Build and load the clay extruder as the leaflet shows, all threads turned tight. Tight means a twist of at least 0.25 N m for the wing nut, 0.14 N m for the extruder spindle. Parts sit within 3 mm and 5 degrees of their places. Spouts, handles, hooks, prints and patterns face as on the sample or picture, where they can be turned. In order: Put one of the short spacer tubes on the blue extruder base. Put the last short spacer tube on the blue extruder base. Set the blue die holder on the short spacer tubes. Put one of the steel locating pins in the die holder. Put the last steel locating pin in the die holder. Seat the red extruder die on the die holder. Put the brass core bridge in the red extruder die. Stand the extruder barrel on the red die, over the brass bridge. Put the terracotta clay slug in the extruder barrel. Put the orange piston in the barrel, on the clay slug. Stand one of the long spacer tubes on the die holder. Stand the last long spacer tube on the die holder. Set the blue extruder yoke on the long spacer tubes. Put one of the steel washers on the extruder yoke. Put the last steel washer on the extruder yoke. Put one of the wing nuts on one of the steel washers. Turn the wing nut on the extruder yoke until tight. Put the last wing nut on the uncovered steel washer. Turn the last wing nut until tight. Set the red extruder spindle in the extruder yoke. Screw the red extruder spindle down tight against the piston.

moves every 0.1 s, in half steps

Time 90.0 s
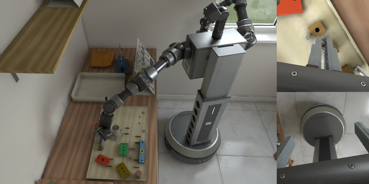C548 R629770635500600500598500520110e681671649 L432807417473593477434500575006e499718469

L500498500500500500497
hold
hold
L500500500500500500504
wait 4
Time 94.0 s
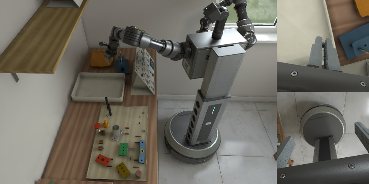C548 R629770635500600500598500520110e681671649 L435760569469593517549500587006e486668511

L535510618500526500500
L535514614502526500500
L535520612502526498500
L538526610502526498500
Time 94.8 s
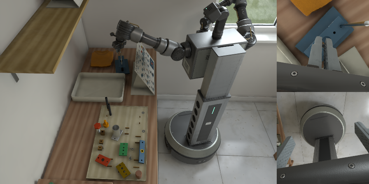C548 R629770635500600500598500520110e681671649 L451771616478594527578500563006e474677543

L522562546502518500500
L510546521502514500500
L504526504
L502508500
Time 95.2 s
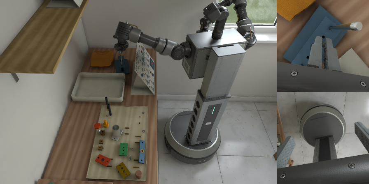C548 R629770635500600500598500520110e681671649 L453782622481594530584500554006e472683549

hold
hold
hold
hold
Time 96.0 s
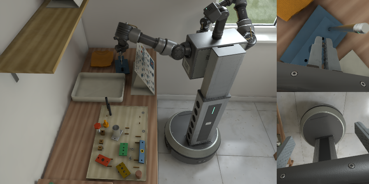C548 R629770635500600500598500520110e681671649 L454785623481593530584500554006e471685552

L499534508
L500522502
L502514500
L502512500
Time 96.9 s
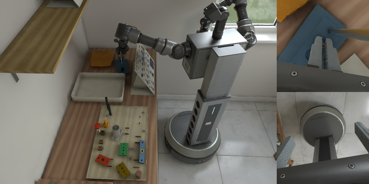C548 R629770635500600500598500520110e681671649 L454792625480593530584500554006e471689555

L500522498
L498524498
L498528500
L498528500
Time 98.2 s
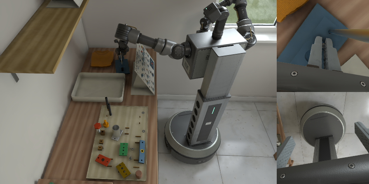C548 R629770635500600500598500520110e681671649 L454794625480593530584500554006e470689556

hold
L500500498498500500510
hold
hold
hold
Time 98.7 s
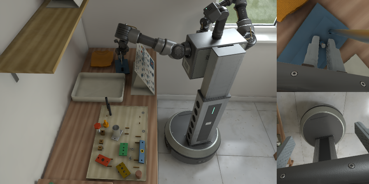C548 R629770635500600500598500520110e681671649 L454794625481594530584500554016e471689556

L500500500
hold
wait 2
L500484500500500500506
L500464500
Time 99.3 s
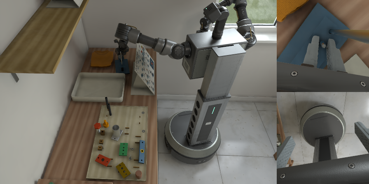C548 R629770635500600500598500520110e681671649 L454793625481594529584500554016e471689556

L500434498
L499412492
L489404469500492500500
L476410439500486500500e515456427
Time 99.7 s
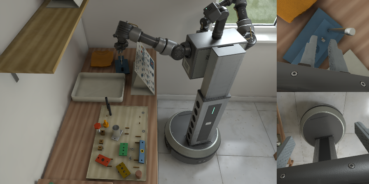C548 R629770635500600500598500520110e681671649 L453777623480593529583500556022e473681549

L466432412500478500500e513470411
L460452396500474500500e515480407
L461472386498472500500e517486407
L461480384498472500500e523484412
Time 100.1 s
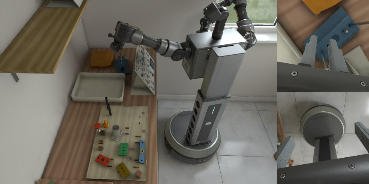C548 R629770635500600500598500520110e681671649 L445766603476593526573500568022e476676530

L463486380498472500500e526482416
L465492380500472500500e532482421
L468496378500472500500
L470500377498472500500
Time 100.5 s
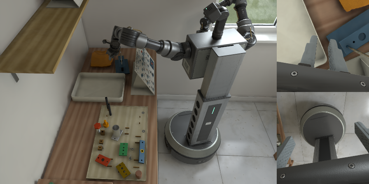C548 R629770635500600500598500520110e682671649 L438764580471593521558499581022e482673514

L472500379498472500500
L474504379498472500500
L478506379500474500500
L478508377498474500500
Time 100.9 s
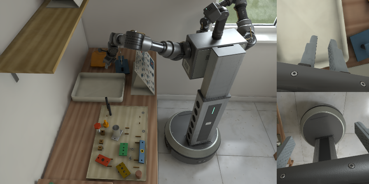C548 R629770635500600500598500520110e682671649 L433765555468594515542499591022e489671501

L480510377498472500500
L480512375498472502500
L484514378500472502500
L486514378500472500500
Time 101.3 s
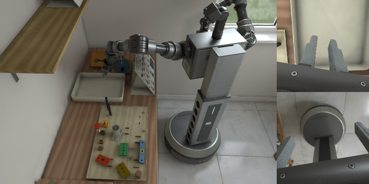C548 R629770635500600500598500520110e682671649 L429768531465593509524500597022e496671491

L488514378500472500500
L490516376498472500500
L492518379498474500500
L494520379500474500500
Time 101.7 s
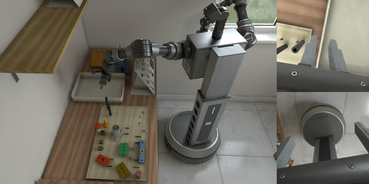C548 R629770635500600500598500520110e682671649 L427771506465594502505500600022e501673484

L496522375500472500500
L498522377500472500500
L500522377498472500500
L502524380498472502500
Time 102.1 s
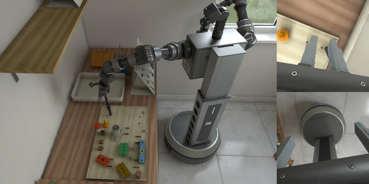C548 R629770635500600500598500520110e682671649 L426775484465594497489499599022e504678477

L504526380498472502500
L506526380500472500500
L508528380500474500500
L512530379498472500500
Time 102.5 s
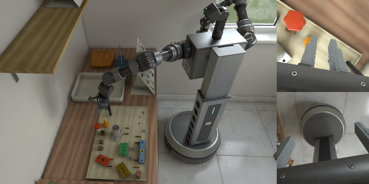C548 R629770635500600500598500520110e682671649 L427781457466594489468500595022e506685472

L513530383498472500500
L515532383498472500500
L519536383500474500500
L521538386500474500500
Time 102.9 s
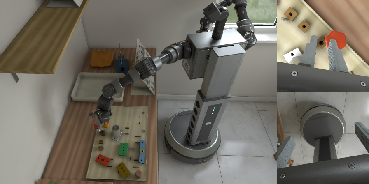C548 R629770635500600500598500520110e682671649 L430788433469594483450500587022e505695468

L523542390498474500500
L524544400498474500500
L519540427498480500500
L514532455498486502500
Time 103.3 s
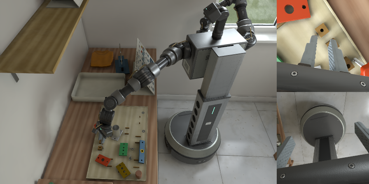C548 R629770635500600500598500520110e682671649 L435796413473594478436500577022e502710467

L506518482
L503506494
hold
hold
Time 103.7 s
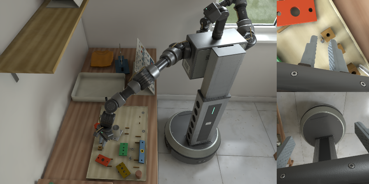C548 R629770635500600500598500520110e681671649 L436799411473593476434500575022e502713467

hold
hold
L500510500
L498522498
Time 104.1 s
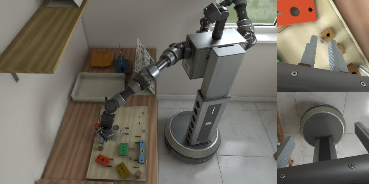C548 R629770635500600500598500520110e681671649 L436800411473593476434500575022e502713467

L498536500e492544503
L498538500e494548503
L500534500e494540503
L500524500
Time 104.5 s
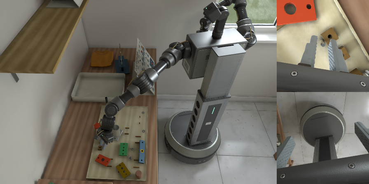C548 R629770635500600500598500520110e681671650 L435807411473593476434500575022e501722468

hold
hold
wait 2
L500500500500500500493
hold
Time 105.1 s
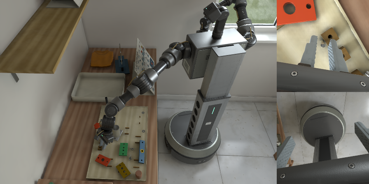C548 R629770635500600500598500520110e681671649 L435807411473593476434500575021e500723468

hold
L502500500500500500494
hold
L500500498500500500497
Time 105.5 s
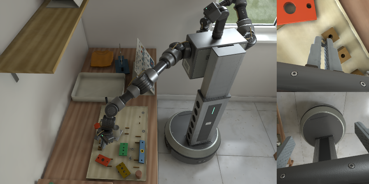C548 R629770635500600500598500520110e681671649 L435807411473593476434500575006e500723468

hold
hold
hold
L502500500500500500497
L502500500500500500504
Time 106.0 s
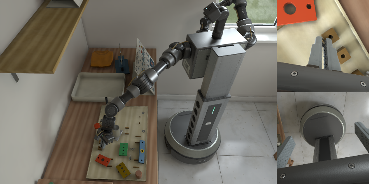C548 R629770635500600500598500520110e681671649 L435807411473593476434500575005e500723468

hold
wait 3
L500482500
L500462502e507478495
L503434512502498498500
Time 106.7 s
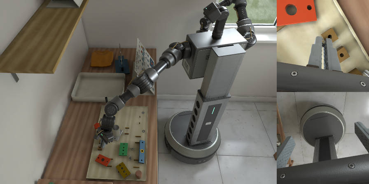C548 R629770635500600500598500520110e681671649 L435804411473593476434500575006e501720467

L507418531
L516428562504496496500
L521454594504496496500e546418480
L523474613507496495500e539432488
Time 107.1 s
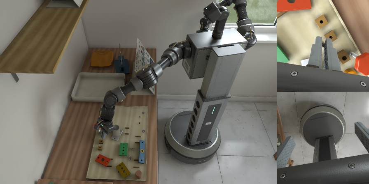C548 R629770635500600500598500520110e681671649 L438791422475594477432500574006e508705464

L525484615507496495500e531448493
L525488617507496495500
L525488617507496495500
L525486615509496495500
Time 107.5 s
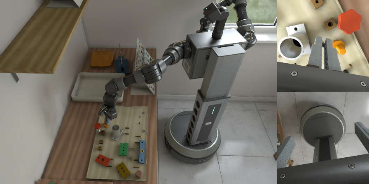C548 R629770635500600500598500520110e681671649 L442788445479596480431500572006e513696463

L525488617509494493500
L525488619507494493500
L525488617507494495500
L525488617507496495500
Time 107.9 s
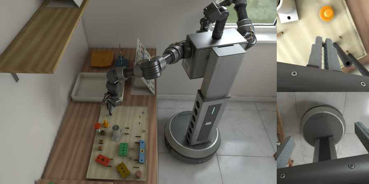C548 R629770635500600500598500520110e681671649 L447785468483597483428500569006e512691465

L525488617509496495500
L525488615507494493500e470494523
L525488617507494493500
L525486619507496493500
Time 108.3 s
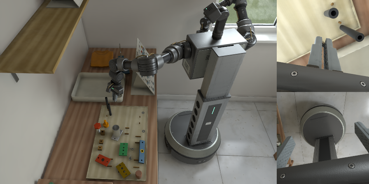C548 R629770635500600500598500520110e681671649 L452782491487598486426499567006e507688470

L525486617507496495500
L525486615507494495500e456484544
L525486615507494495500e454472556
L525486617507496495500e454468564
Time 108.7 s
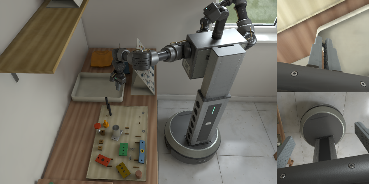C548 R629770635500600500598500520110e681671649 L457779514490599490423499564006e498685478

L525486619507496493500
L525486617507496493500
L523486615507494495500e455488566
L523484615507494495500e457488570
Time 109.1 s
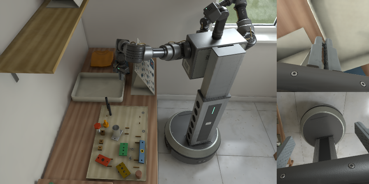C548 R629770635500600500598500520110e681671649 L461776537495600493421500562006e489682491

L523482615507496495500e458486576
L519480616504494496500e460486585
L515478614500492498500e464476597
L509472613498492502500e466486605
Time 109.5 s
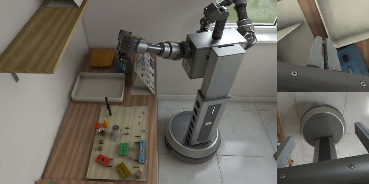C548 R629770635500600500598500520110e681671649 L465772560497600495419501558006e481678509

L501466611496492504500e470494606
L496462604491490505500e477490612
L490458600489488507500e498462626
L487454597485486509500e520440643
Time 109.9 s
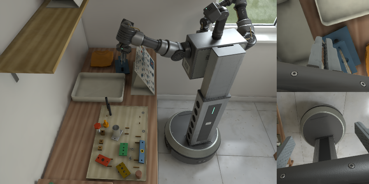C548 R629770635500600500598500520110e681671649 L465765581495599489415501552006e477674532

L482450599481486510500e539436656
L478460602479484512500e550454672
L474480602477484514500
L478528584481486512500
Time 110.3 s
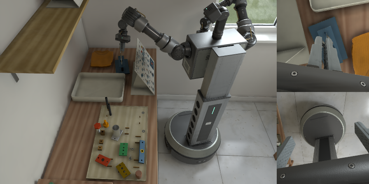C548 R629770635500600500598500520110e681671649 L460757601489596473409501542006e486665566

L482572561485490509500
L489598529
L493600507498498502500
L498582498
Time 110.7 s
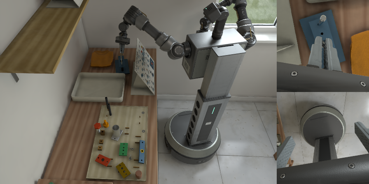C548 R629770635500600500598500520110e681671649 L458774610487593466407501537006e486675584

L500558496
L500530498
hold
hold
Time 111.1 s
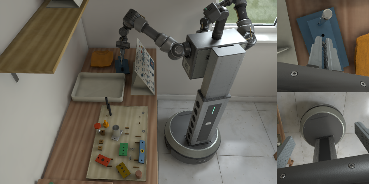C548 R629770635500600500598500520110e681671649 L458782609487593466407501537006e484680585

hold
L498506496
L496516496
L495528491
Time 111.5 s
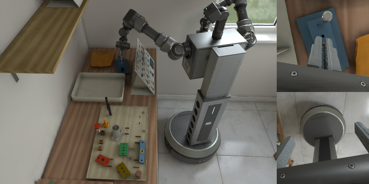C548 R629770635500600500598500520110e681671649 L458783609487593466407501537006e484681585

L493534491
L493532491
L495524493
L498516496
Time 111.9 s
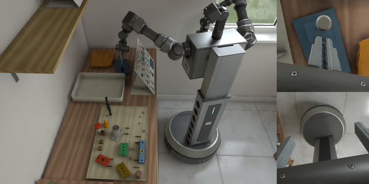C548 R629770635500600500598500520110e681671649 L456789607487593466407501537006e482685585

L500512498
L500510500
L500510500
L500510500
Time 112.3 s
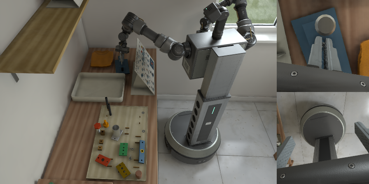C548 R629770635500600500598500520110e681671649 L456792607487593466407501537006e482686585

L500508500
hold
L500506500
hold
hold
